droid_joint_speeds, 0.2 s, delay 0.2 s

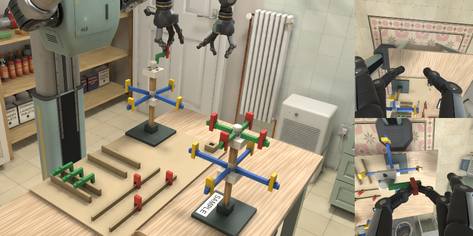R joints 128 1 -95 104 -66 33 109, 385 126 366, 0 13 -99, -2 99 13, 4, tips 0 -9 142, 23 77 145, 0 12 145, -23 78 146. L joints 138 60 -134 107 -84 22 -51, 478 404 296, -1 -1 -100, 100 0 -1, 40, tips 0 30 145, 23 -101 130, 0 -28 147, -23 -100 131. Torso joints 824. Base. Camera 1214 -1026 795, -49 74 -46, 82 57 6

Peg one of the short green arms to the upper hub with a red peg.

[0.00, -0.01, -0.01, -0.02, -0.01, 0.01, 0.00, 1.00, 0.000, 0.000, 0.000, 0.000, 0.000, 0.000, 0.000, 0.000, 0.000, 0.000, 0.000, 0.000, -0.01, -0.01, 0.00, -0.01, 0.00, 0.00, 0.00, 0.68, 0.000, 0.000, 0.000, 0.000, 0.000, 0.000, 0.000, 0.000, 0.000, 0.000, 0.000, 0.000, 0.000, 0.000, 0.000, 0.00]
